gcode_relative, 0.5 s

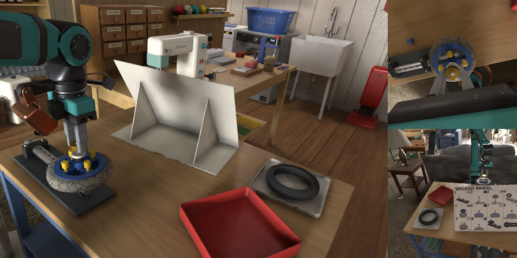R 382 248 153, 0 0 -100, 38 -92 0, 31. Camera 337 -352 488, 45 77 -45, 88 -47 7

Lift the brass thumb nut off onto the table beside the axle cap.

G91 G1 X3.2 Y5.1 Z30.9 A0.0 B0.1 C-5.5 S0.1
